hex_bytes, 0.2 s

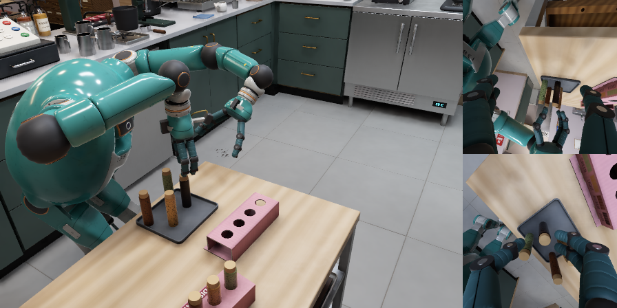R -136 523 823, 0 100 1, 40 0 -92, 47, tips 0 -33 145, 12 31 146, -12 31 146. L -58 555 999, -58 67 -46, 73 17 -67, 126, tips 0 75 145, 12 -74 147, -12 -74 147. Base. Camera 1491, -2 52 86, 100 3 0

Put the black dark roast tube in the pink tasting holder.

7B38508B8800800800CFB80087180180079B80080079B800800800800800800800000800800800800800800800800800800800800
